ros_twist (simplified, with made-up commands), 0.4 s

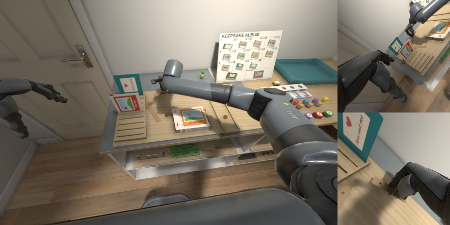R 680 -60 75, 0 -1 -100, 99 17 0, 5, tips 16 35 124, 24 54 125, 6 59 126, -14 43 56. L 373 295 307, 0 0 -100, -94 34 0, 96, tips 17 13 122, 29 -106 123, 6 -107 125, -18 -107 121. Base. Head -8 52. Camera 125 -10 573, 61 -9 -79, -14 -99 0

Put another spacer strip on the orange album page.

right_twist: {linear: {x: -0.143, y: -0.060, z: 0.063}, angular: {x: 0.00, y: 0.00, z: 1.19}}
right_gripper: {position: 0.000}
right_thumb: {thumb_x: 0.000, thumb_y: 0.000, thumb_z: 0.000}
right_index: {index_x: 0.000, index_y: 0.000, index_z: 0.000}
right_middle: {middle_x: 0.000, middle_y: 0.000, middle_z: 0.000}
right_ring: {ring_x: 0.000, ring_y: 0.000, ring_z: 0.000}
left_twist: {linear: {x: 0.000, y: 0.000, z: 0.000}, angular: {x: 0.00, y: 0.00, z: 0.00}}
left_gripper: {position: 0.096}
left_thumb: {thumb_x: 0.000, thumb_y: 0.000, thumb_z: 0.000}
left_index: {index_x: 0.000, index_y: 0.000, index_z: 0.000}
left_middle: {middle_x: 0.000, middle_y: 0.000, middle_z: 0.000}
left_ring: {ring_x: 0.000, ring_y: 0.000, ring_z: 0.000}
cmd_vel: {linear: {x: 0.000, y: 0.000}, angular: {z: 0.000}}
head: {pan: 0.00, tilt: 0.00}
